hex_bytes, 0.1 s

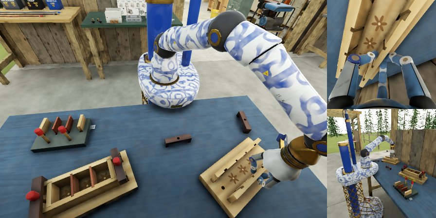R 344 495 181, -3 100 6, 55 7 -83, 8, tips 0 -16 147, 6 8 143, -6 8 143. Base. Camera 570, 3 72 69, 100 -4 0

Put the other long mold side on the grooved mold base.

800800800800800800FFF80078D84084D84D8407B384D840800800800
